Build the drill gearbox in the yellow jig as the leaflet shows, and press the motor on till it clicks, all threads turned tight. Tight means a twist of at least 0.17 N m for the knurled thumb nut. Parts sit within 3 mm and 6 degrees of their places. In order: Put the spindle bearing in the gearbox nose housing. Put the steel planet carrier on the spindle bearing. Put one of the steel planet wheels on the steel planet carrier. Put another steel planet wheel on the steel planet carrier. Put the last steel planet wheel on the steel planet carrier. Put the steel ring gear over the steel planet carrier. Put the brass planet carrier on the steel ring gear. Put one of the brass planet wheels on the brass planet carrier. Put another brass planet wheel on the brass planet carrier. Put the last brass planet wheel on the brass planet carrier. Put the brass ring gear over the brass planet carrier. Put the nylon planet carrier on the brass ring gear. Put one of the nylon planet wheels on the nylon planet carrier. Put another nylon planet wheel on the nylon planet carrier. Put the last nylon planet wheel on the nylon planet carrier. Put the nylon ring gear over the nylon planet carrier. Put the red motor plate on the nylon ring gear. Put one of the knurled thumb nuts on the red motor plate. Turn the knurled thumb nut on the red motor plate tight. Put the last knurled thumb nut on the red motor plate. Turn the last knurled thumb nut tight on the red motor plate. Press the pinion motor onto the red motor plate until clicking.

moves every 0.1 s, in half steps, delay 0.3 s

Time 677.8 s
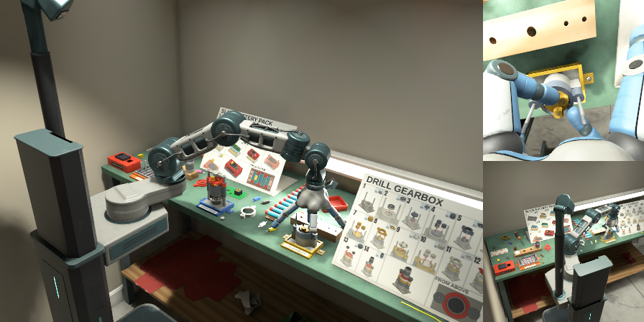C525 R557687513500600500490500401021t500480627i617500644m500520627r384500645e490609538

R500462500i501500499
R502454500
R500450500
R498454500
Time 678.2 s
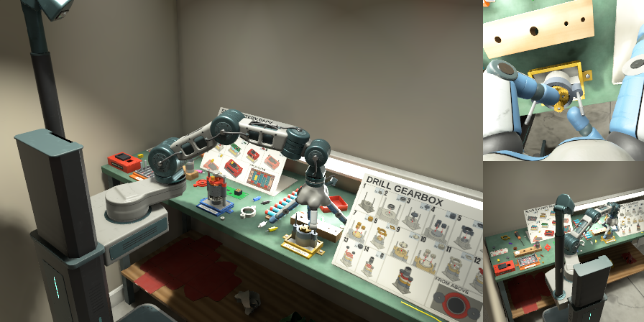C525 R557684513500600500490500401022t500480627i623500639m500520627r376500638e490608538

R500472500
R500490500
hold
hold
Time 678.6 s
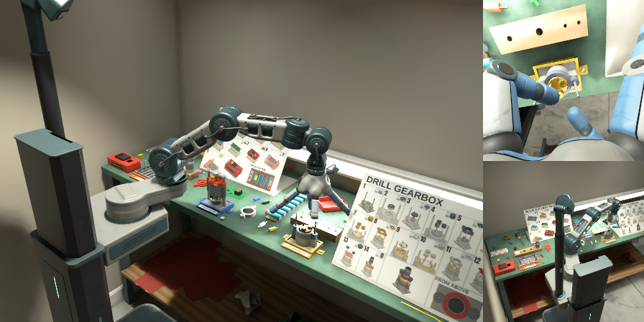C525 R557673513500600500490500401022t500480627i624500638m500520627r376500638e489605538

hold
R489500513500486500500
R475500530500468500500
R459498546500448500500
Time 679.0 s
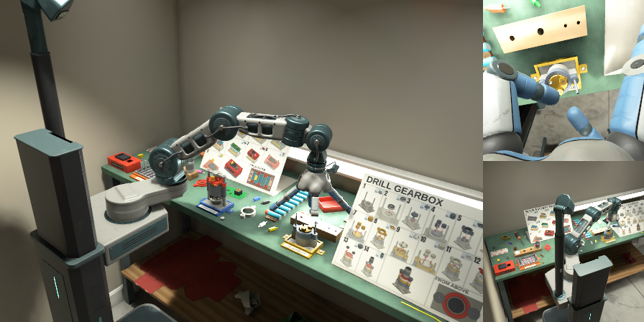C525 R557672513500600500490500401022t500480627i624500638m500520627r376500638e489604538

R450500559500434500500
R439502570500420500500
R432502580500410500500
R427502583498406502500
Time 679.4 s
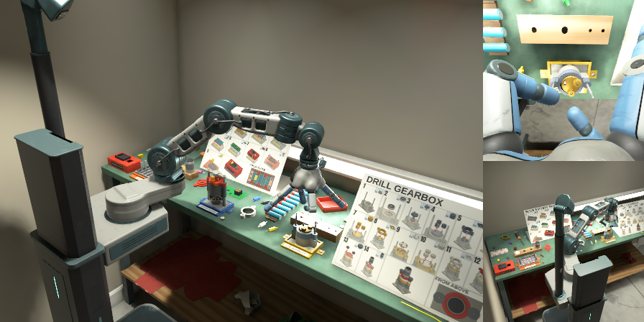C525 R551672520500600500517500401022t500480627i624500638m500520627r376500638e484601542

R427506583498406502500
R430508579500408502500e432476551
R434508574500414502500
R445506565500426502500
